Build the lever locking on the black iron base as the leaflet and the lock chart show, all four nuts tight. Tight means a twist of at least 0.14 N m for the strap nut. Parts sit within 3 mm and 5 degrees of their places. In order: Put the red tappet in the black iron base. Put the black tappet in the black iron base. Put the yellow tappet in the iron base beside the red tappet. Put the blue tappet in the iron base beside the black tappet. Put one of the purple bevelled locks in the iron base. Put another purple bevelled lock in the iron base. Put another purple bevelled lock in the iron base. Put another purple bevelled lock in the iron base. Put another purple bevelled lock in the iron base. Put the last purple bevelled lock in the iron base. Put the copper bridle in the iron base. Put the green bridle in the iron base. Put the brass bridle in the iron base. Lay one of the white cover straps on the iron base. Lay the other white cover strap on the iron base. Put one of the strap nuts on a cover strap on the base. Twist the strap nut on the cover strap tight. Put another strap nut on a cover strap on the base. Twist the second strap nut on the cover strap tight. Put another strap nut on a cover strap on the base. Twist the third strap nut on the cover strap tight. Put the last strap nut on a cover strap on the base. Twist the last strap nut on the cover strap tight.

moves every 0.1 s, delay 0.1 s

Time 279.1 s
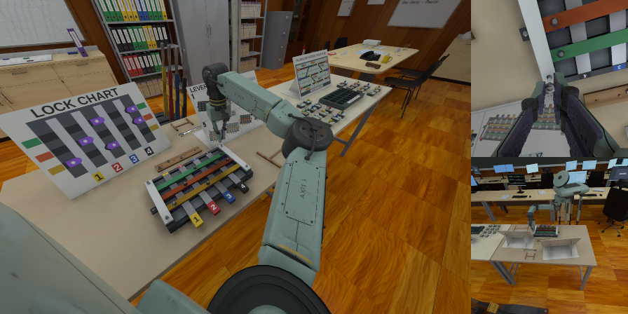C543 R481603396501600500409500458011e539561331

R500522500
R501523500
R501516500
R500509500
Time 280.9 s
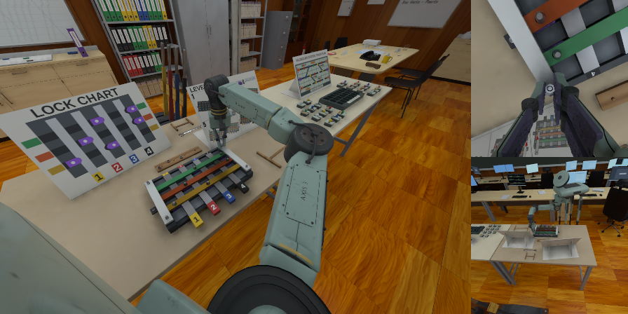C543 R481612396500600500401500489011e541565331

R500501498500559500500
R500501498500558500500
R500501499500558500500
R500500499500559500500e500499500
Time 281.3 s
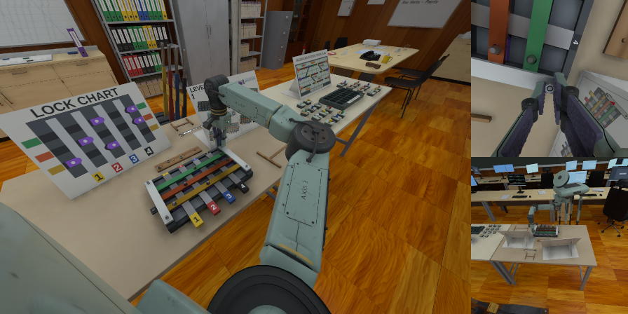C543 R481612396500600500425500567011e542563330

R500500499500559500500
R500500499500558500500
R500500499500559500500
R500501499500558500500
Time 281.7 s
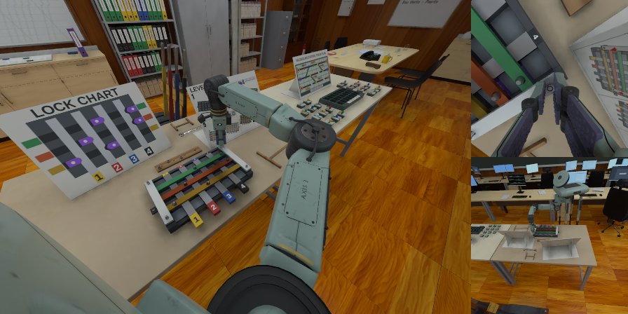C543 R481612396500600500501500600011e541561330

R500501499500559500500
R500501499500558500500
R500501499500559500500
R500501499500558500500
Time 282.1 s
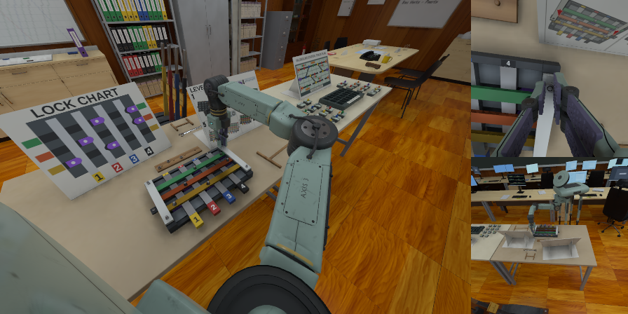C543 R480612396500600500567500574011e541559329

R500501499500558500500
R500501499500559500500
R501501499500558500500
R501500499500558500500
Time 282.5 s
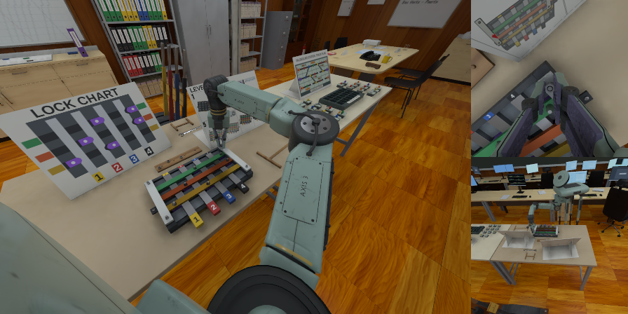C543 R480612396500600500599500488010e540555329

R501500499500558500500
R501500499500559500500
R501500499500558500500
R501501499500559500500
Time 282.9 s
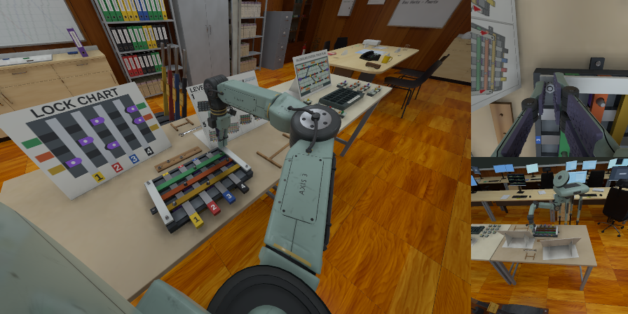C543 R481612396500600500558500418010e540552328

R501501499500558500500e501501500
R501501499500554500510
R501500499500534500508
R501500499500514500500
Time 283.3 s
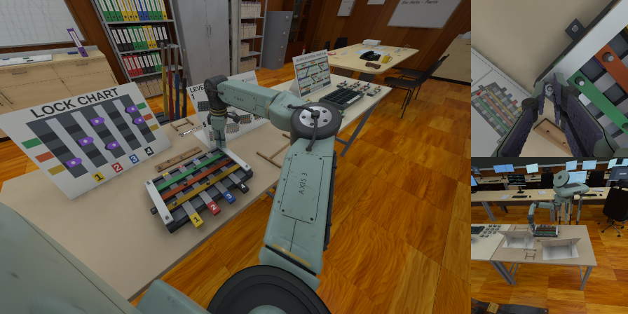C543 R481612396500600500480500402012e539550327

hold
R499500500500496500500
R499500500500475500500
R499499500500453500500
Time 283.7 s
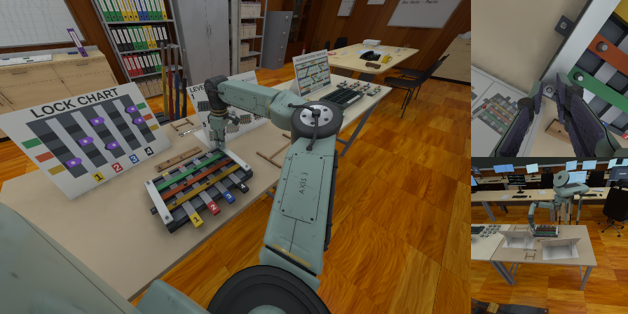C543 R481612396500600500469500405019e539550327

R500499500499440500500
R500500500500438500500
R499501500500439500500
R500500500500439500500
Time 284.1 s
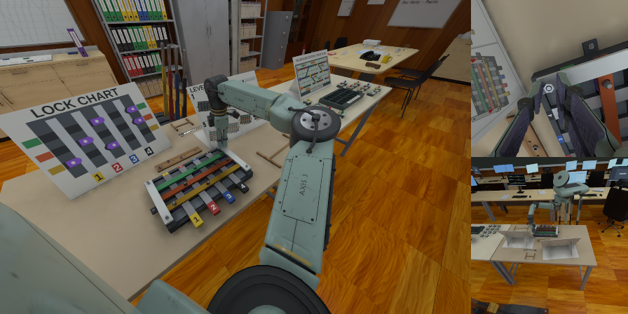C543 R481612396500600500545500411019e540553328

R499500500500438500500
R500500500500438500500
R500500499500438500500
R500500500500438500500
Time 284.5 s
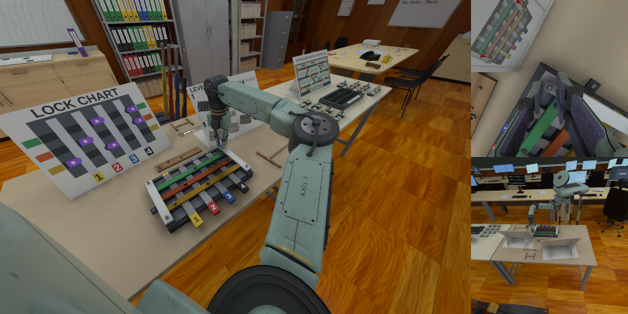C543 R480612396500600500598500478019e541557329

R500500499500437500500
R500500500500438500500
R501500500500438500500
R500500500500438500500
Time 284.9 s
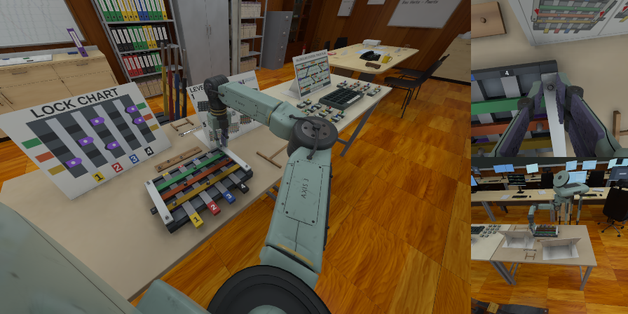C543 R481612396500600500578500563019e541560330

R500501500500439500500
R500501500500438500500
R500500500500438500500
R500500500500439499500
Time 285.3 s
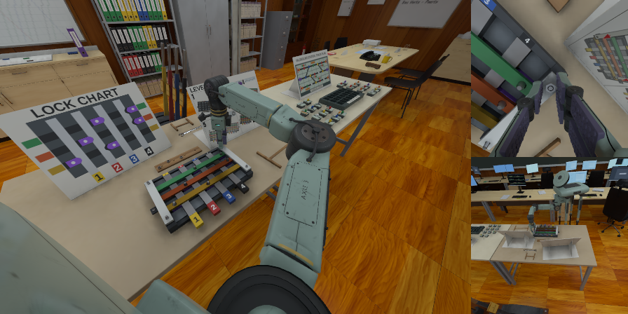C543 R481612396500600500498500600019e542563330

R500500500500439499500
R500500500500438500500
R500500500499439500500
R501500500500438500500
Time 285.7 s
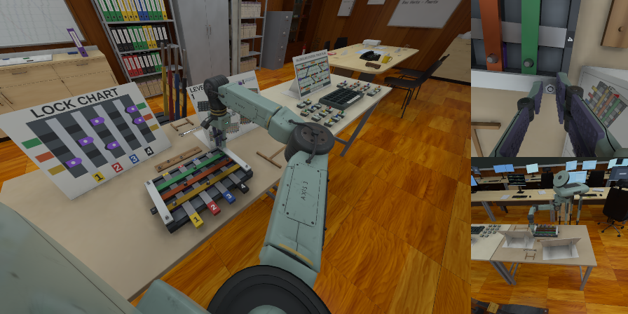C543 R481612396500600500421500562019e542564331

R500500500500438500500
R500500500500443500481
R500500500500463500500
R500500500500485500500
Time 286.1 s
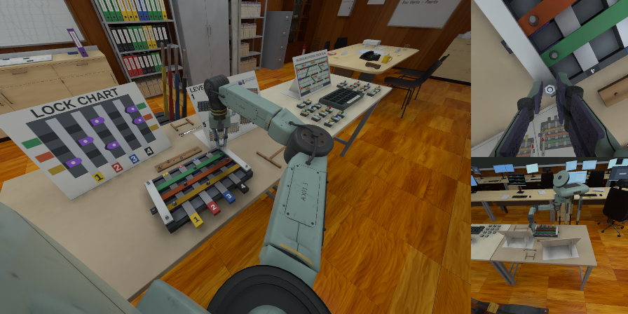C543 R481612396500600500402500479018e542566331

hold
hold
hold
hold
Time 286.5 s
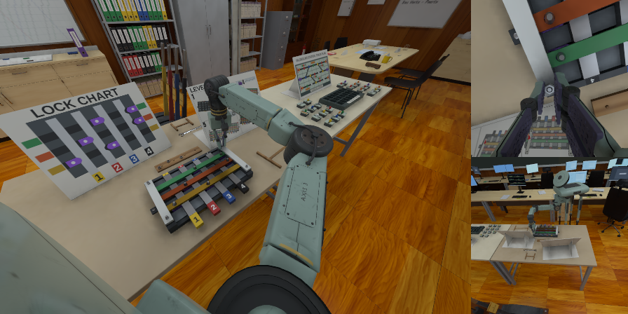C543 R481612396500600500406500466012e542566331

hold
R500500501500505500500
R500500500500525500500e499502501
R500500500500547500500
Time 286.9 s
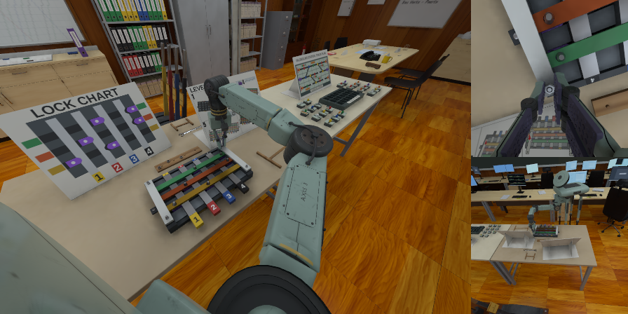C543 R481612396500600500405500469012e542566331

R500500500500560500500
R501500500500561500500
R501500500500562500500
R501500500500561499500
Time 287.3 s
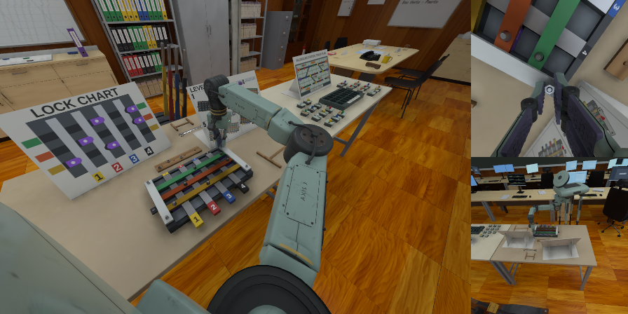C543 R481612396500600500410500544012e542565331

R501500500500563499500
R501500499500561500500
R502500499500561500500
R502500499500562499500
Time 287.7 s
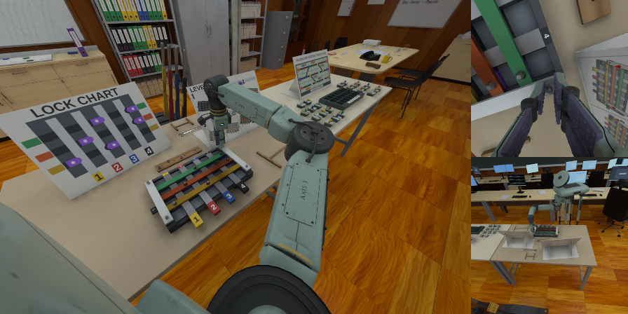C543 R480612396500600500478500598012e541563330

R502500499500563499500
R501500498499562500500
R501500498499562500500e500497499
R501500498499561499500
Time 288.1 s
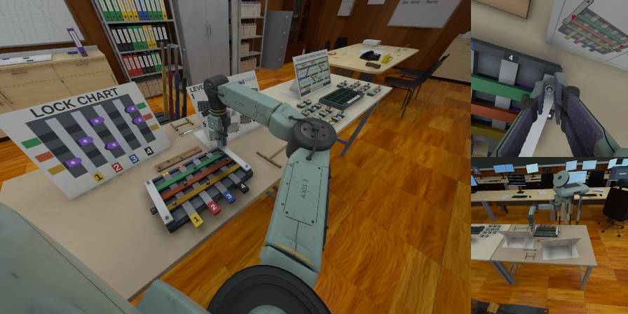C543 R480612396500600501563500578012e541560330

R501500497499563500500
R501500497500563500500
R500500497499562500500
R500500497499562500500
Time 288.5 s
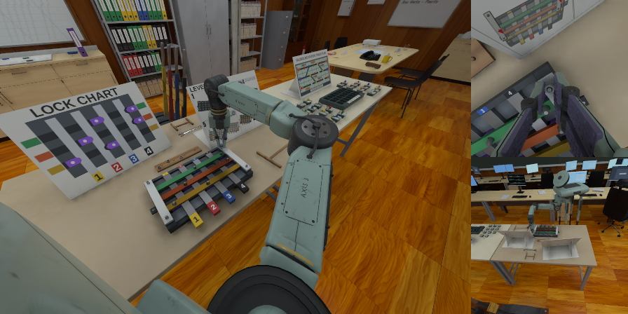C543 R481612397500600501600500500012e541558329

R500500497499560500500
R500500498499562500500
R499500498499561500500
R499500498499561500500
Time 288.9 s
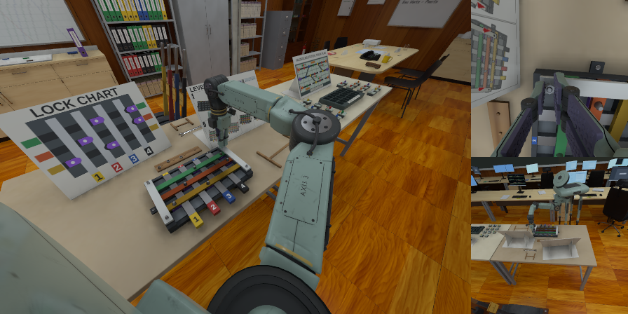C543 R481612397501600501561500421012e540554328

R499500498500562501500
R499500499500558501510
R499500499500536500507
R499500499500514500500
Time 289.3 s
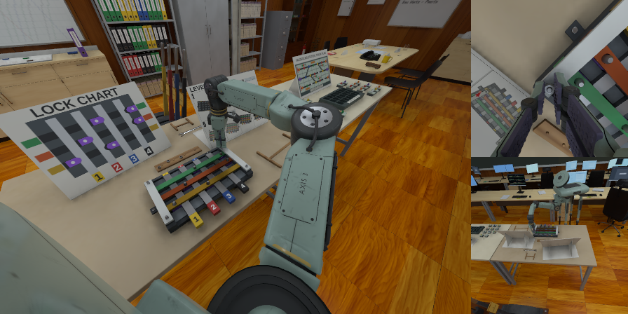C543 R481612396500600500479500402012e539550327

R500500500
hold
hold
hold
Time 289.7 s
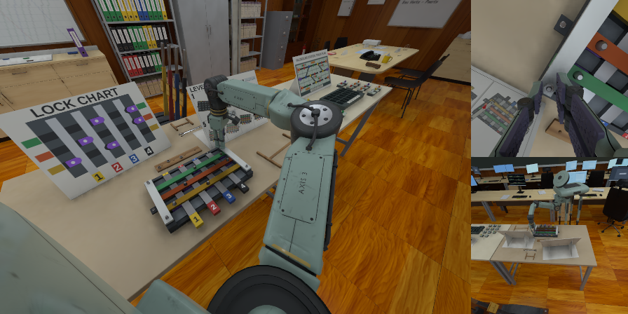C543 R481612396500600500467500405019e539549327

R500500500500475500500
R500500500500450500500
R500500500499439500500
R500500500500438500500
